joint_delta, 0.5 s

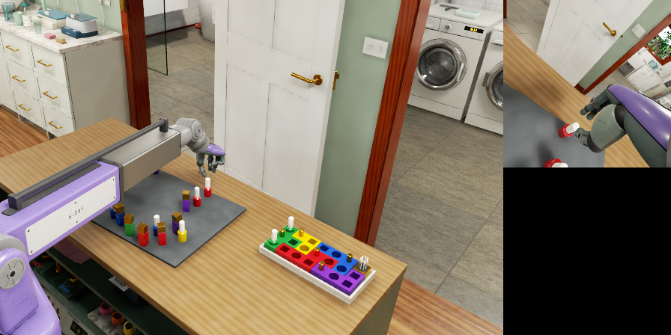R joints -27 85 245 -9 -49 16, 797 374 113, 0 0 -100, 97 26 0, 24, tips 15 28 122, 24 67 123, 7 67 123, -9 31 78, -19 33 70. Torso joints 702. Base. Camera 9 -794 982, 55 66 -52, 78 -62 5

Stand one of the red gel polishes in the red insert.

R499466503492537510501t500500500i500500500m500500500r500500499l501500501 B500500500
